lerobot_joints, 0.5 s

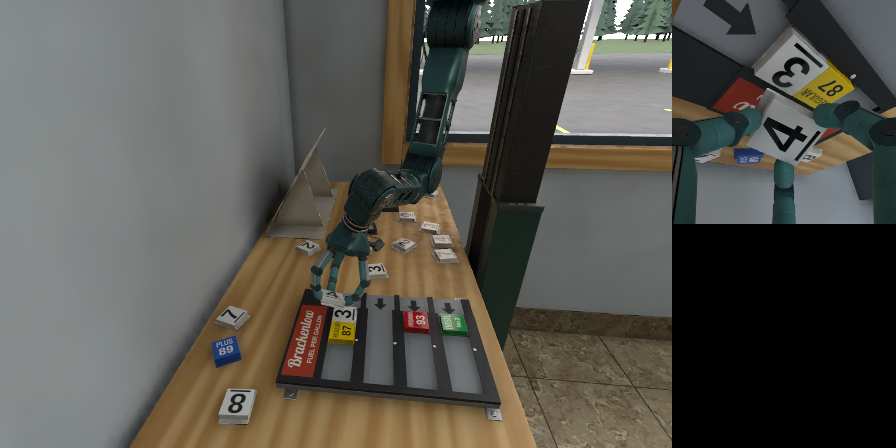R joints -65 14 94 -28 -111 -41, 319 371 86, 25 40 -88, -26 90 34, 50, tips 0 -29 151, 31 18 152, -30 17 152. Torso joints 812. Base. Camera 227 975 573, 12 -88 -47, -99 -13 -1
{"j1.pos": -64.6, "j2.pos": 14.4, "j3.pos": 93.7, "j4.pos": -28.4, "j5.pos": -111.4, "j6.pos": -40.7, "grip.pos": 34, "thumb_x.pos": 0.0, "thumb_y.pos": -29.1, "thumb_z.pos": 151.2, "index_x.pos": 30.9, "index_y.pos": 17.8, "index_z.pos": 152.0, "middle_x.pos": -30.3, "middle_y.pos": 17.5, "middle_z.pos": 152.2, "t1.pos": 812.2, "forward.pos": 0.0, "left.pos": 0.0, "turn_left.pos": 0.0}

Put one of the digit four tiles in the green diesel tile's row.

{"j1.pos": -82.4, "j2.pos": 5.4, "j3.pos": 103.9, "j4.pos": -41.5, "j5.pos": -109.6, "j6.pos": -79.8, "grip.pos": 24, "thumb_x.pos": 0.0, "thumb_y.pos": -21.2, "thumb_z.pos": 148.3, "index_x.pos": 14.9, "index_y.pos": 10.8, "index_z.pos": 147.0, "middle_x.pos": -14.3, "middle_y.pos": 9.5, "middle_z.pos": 147.2, "t1.pos": 812.2, "forward.pos": -0.1, "left.pos": 0.0, "turn_left.pos": 0.0}
